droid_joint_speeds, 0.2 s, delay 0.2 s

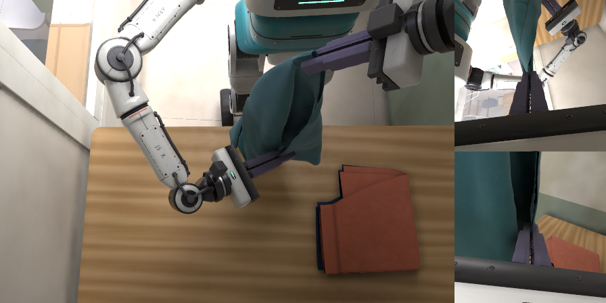R joints 98 41 -118 73 2 80 -108, 457 -87 309, -37 90 -24, 92 38 0, 3. L joints 143 6 -109 51 -8 91 126, 392 -90 627, -17 -62 -77, 95 -30 3, 3. Torso joints 401. Base. Camera 673 -240 1193, -25 2 -97, 6 100 0

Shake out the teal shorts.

[0.05, 0.09, 0.00, 0.04, -0.04, -0.05, 0.01, 1.00, -0.01, -0.02, 0.06, -0.02, -0.09, 0.02, -0.27, 0.98, 0.000, 0.000, 0.000, 0.00]
